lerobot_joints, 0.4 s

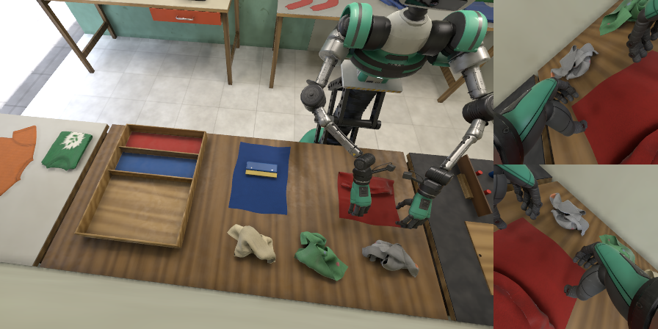R joints 57 24 -64 71 39 -55 39, 617 -79 53, -4 9 -100, 99 14 -3, 53, tips 15 13 124, 21 81 126, 4 81 126, -13 81 121, -28 84 110. L joints 69 26 -84 64 51 -44 45, 642 97 47, -1 -10 -100, -99 13 0, 54, tips 15 -13 124, 21 -81 126, 4 -81 125, -12 -82 122, -28 -84 109. Torso joints 313. Base. Camera 976 -518 962, -47 -5 -88, -12 99 1
{"right_j1.pos": 57.1, "right_j2.pos": 24.3, "right_j3.pos": -63.9, "right_j4.pos": 71.3, "right_j5.pos": 39.1, "right_j6.pos": -55.5, "right_j7.pos": 39.3, "right_grip.pos": 56, "right_thumb_x.pos": 14.9, "right_thumb_y.pos": 12.7, "right_thumb_z.pos": 124.4, "right_index_x.pos": 21.1, "right_index_y.pos": 81.2, "right_index_z.pos": 125.5, "right_middle_x.pos": 4.2, "right_middle_y.pos": 81.0, "right_middle_z.pos": 125.8, "right_ring_x.pos": -12.5, "right_ring_y.pos": 81.4, "right_ring_z.pos": 121.3, "right_little_x.pos": -27.9, "right_little_y.pos": 83.9, "right_little_z.pos": 109.6, "left_j1.pos": 69.2, "left_j2.pos": 26.1, "left_j3.pos": -83.9, "left_j4.pos": 64.5, "left_j5.pos": 50.7, "left_j6.pos": -43.6, "left_j7.pos": 45.0, "left_grip.pos": 56, "left_thumb_x.pos": 14.8, "left_thumb_y.pos": -12.8, "left_thumb_z.pos": 124.3, "left_index_x.pos": 20.8, "left_index_y.pos": -81.4, "left_index_z.pos": 125.7, "left_middle_x.pos": 4.2, "left_middle_y.pos": -81.3, "left_middle_z.pos": 125.3, "left_ring_x.pos": -12.5, "left_ring_y.pos": -81.7, "left_ring_z.pos": 121.6, "left_little_x.pos": -27.9, "left_little_y.pos": -83.9, "left_little_z.pos": 109.4, "t1.pos": 312.7, "forward.pos": 0.0, "left.pos": 0.0, "turn_left.pos": 0.0}

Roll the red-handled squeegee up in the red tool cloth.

{"right_j1.pos": 57.0, "right_j2.pos": 23.1, "right_j3.pos": -63.5, "right_j4.pos": 65.6, "right_j5.pos": 39.5, "right_j6.pos": -50.8, "right_j7.pos": 36.5, "right_grip.pos": 56, "right_thumb_x.pos": 15.0, "right_thumb_y.pos": 12.4, "right_thumb_z.pos": 124.4, "right_index_x.pos": 21.1, "right_index_y.pos": 81.4, "right_index_z.pos": 125.5, "right_middle_x.pos": 4.3, "right_middle_y.pos": 81.1, "right_middle_z.pos": 125.7, "right_ring_x.pos": -12.5, "right_ring_y.pos": 81.6, "right_ring_z.pos": 121.3, "right_little_x.pos": -27.8, "right_little_y.pos": 83.9, "right_little_z.pos": 109.6, "left_j1.pos": 69.0, "left_j2.pos": 25.9, "left_j3.pos": -83.9, "left_j4.pos": 64.1, "left_j5.pos": 50.6, "left_j6.pos": -43.4, "left_j7.pos": 44.9, "left_grip.pos": 56, "left_thumb_x.pos": 14.9, "left_thumb_y.pos": -12.5, "left_thumb_z.pos": 124.3, "left_index_x.pos": 20.8, "left_index_y.pos": -81.6, "left_index_z.pos": 125.7, "left_middle_x.pos": 4.2, "left_middle_y.pos": -81.3, "left_middle_z.pos": 125.2, "left_ring_x.pos": -12.4, "left_ring_y.pos": -81.9, "left_ring_z.pos": 121.6, "left_little_x.pos": -27.8, "left_little_y.pos": -84.1, "left_little_z.pos": 109.3, "t1.pos": 312.7, "forward.pos": 0.0, "left.pos": 0.1, "turn_left.pos": 0.0}
